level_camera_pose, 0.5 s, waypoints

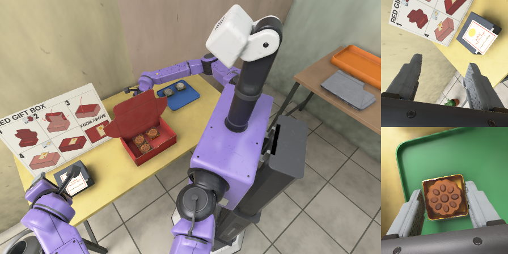R -274 897 775, -39 89 -24, -52 0 85, 57. L -387 600 226, -53 62 57, 57 76 -30, 61. Base. Camera 940, 3 80 60, 100 -4 0
R432724444461589476448500585057 L403650306447562557557576470061 B500500500

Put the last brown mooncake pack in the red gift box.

R457680449454589496491500600051
